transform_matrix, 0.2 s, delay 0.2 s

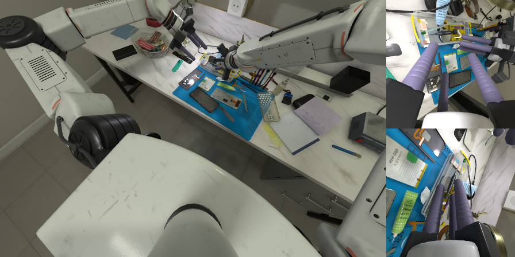R 638 239 86, 39 61 -70, -7 77 63, 25. L 606 338 140, 35 -60 -72, 2 -76 65, 70. Camera 103 36 566, 32 21 -92, 55 -83 0
right matrix: -0.919 -0.070 0.387 0.638 0.197 0.771 0.606 0.239 -0.341 0.633 -0.695 0.086; gripper: 0.025
left matrix: 0.935 0.022 0.354 0.606 0.245 -0.761 -0.601 0.338 0.256 0.648 -0.717 0.140; gripper: 0.070

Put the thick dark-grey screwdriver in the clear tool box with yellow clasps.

right matrix: -0.909 -0.031 0.416 0.578 0.242 0.774 0.585 0.191 -0.340 0.632 -0.696 0.120; gripper: 0.073
left matrix: 0.935 0.022 0.354 0.606 0.246 -0.761 -0.600 0.338 0.257 0.648 -0.717 0.140
